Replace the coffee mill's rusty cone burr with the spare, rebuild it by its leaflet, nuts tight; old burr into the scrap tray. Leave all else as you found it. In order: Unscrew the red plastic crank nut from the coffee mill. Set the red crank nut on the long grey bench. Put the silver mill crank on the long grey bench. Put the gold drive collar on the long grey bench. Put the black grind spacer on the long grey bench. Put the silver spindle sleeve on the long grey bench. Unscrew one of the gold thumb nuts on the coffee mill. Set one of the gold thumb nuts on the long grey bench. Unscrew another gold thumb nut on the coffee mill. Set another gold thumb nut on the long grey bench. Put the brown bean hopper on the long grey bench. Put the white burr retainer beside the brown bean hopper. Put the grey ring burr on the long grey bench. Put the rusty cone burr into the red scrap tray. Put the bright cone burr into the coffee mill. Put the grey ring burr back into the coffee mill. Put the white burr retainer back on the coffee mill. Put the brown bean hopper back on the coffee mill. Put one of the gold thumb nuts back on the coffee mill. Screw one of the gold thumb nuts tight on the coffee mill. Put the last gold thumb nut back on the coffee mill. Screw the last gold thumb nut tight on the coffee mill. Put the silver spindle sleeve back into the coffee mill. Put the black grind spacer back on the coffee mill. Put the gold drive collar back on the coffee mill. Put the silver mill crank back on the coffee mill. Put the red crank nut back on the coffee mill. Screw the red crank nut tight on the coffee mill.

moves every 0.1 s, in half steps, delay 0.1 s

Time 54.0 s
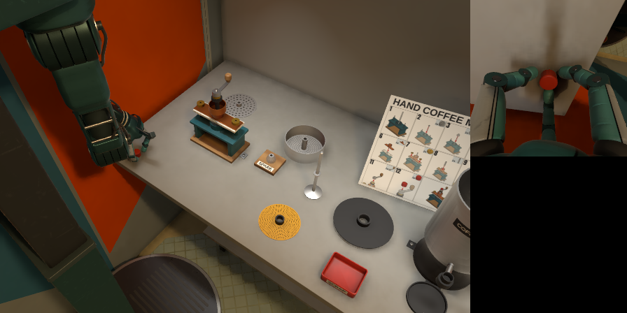C549 R408753477500600500417500444042t500470652i525515653m475515653e418673411

Ri502501499
hold
R500494500
R503464501500504500500
R511430500500510500500
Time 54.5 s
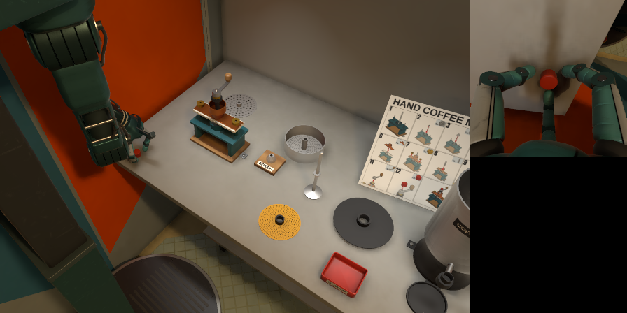C549 R408752477500600500417500444046t500469652i527516652m473516653e418673410

R527414505500514500500
R545414507500514500500
R561418509498514501500
R571424512497516499500
